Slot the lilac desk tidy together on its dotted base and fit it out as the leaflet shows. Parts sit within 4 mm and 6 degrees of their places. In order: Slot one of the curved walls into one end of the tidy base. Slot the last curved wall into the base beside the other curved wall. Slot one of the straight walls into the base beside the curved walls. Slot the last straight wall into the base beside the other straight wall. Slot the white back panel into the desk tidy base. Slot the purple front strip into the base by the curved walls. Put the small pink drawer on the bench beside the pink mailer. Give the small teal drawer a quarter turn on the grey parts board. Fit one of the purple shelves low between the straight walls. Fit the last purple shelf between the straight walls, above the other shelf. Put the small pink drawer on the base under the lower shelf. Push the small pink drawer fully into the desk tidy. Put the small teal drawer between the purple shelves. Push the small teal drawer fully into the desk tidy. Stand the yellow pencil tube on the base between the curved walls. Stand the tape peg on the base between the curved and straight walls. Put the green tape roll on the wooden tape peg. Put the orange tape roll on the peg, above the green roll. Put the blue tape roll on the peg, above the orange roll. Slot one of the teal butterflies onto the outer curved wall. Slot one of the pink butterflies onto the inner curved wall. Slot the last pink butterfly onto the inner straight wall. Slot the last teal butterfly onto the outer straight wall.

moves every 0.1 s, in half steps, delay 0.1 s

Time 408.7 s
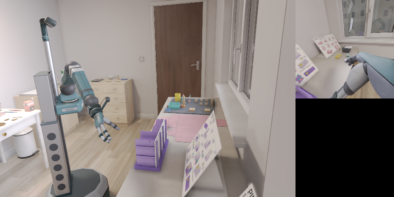C516 R453608484571569486483497401096t515484621i521610622m504610623e374537586

R502500501 B500500539
B500500547
B500500554
R500498503 B500500559
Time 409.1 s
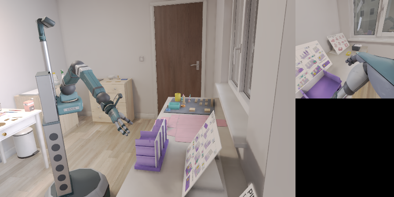C516 R473608503572569496496498400096t515484621i521610622m504610623e380537593

B500500564
B500500570
B500500574
R502500501 B500500577
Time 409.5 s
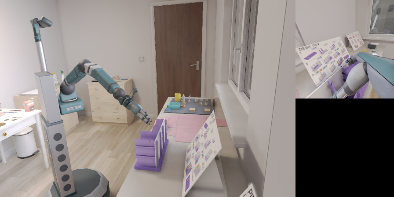C516 R498608537572569510517498401096t515484621i521610622m504610623e389537606

B500500579
B500500581
R500500500500500500500 B500500582
B500500582
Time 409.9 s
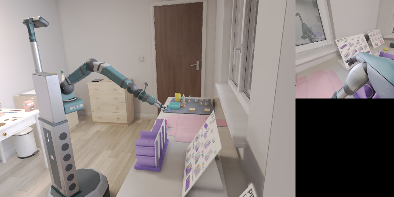C516 R518608583567569528540498408096t515484621i521610622m504610623e395537623

B500500581
B500500580
B500500577
B500500574
